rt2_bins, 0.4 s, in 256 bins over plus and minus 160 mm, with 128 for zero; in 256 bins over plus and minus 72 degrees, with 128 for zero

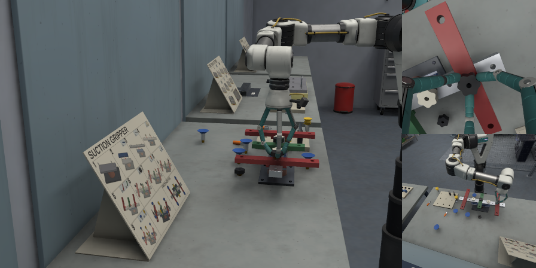R 539 24 138, 0 1 -100, 98 18 0, 29, tips 0 -21 199, 18 9 199, -18 11 199. Base. Camera 1136 1337 603, -25 -93 -27, -97 26 0

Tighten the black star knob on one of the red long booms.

0 128 128 128 128 128 44 236 128 131 127 124 126 126 131 125 126 128 128 128
